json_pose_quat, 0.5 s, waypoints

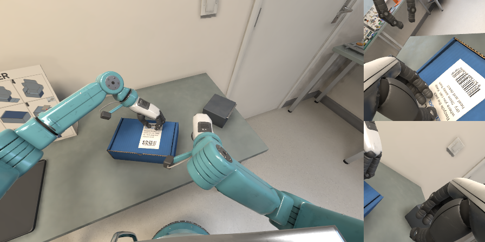R 414 -78 159, 35 -5 -94, 92 -15 35, 16, tips 15 31 124, 21 62 125, 5 62 126. L 501 84 91, 1 0 -100, 14 99 0, 14, tips 13 -33 123, 21 -61 124, 4 -62 124. Base. Head -4 52. Camera 142 -6 578, 61 -4 -79, -7 -100 0
{"right": {"position": [0.414, -0.078, 0.159], "rotation": [0.133, 0.750, 0.637, 0.118], "gripper": 0.016, "thumb": [0.015, 0.031, 0.124], "index": [0.021, 0.062, 0.125], "middle": [0.005, 0.062, 0.126]}, "left": {"position": [0.501, 0.084, 0.091], "rotation": [0.006, 0.068, 0.998, 0.000], "gripper": 0.014, "thumb": [0.013, -0.033, 0.123], "index": [0.021, -0.061, 0.124], "middle": [0.004, -0.062, 0.124]}, "base": [0.000, 0.000, 0.000], "head": [-0.070, 0.909]}

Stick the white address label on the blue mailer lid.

{"right": {"position": [0.414, -0.080, 0.159], "rotation": [0.132, 0.753, 0.635, 0.113], "gripper": 0.017, "index": [0.021, 0.063, 0.125], "middle": [0.005, 0.063, 0.126]}, "left": {"position": [0.483, 0.089, 0.085], "rotation": [0.001, 0.068, 0.998, -0.001], "gripper": 0.017, "thumb": [0.016, -0.032, 0.124], "index": [0.021, -0.063, 0.125], "middle": [0.004, -0.063, 0.125]}, "head": [-0.067, 0.909]}
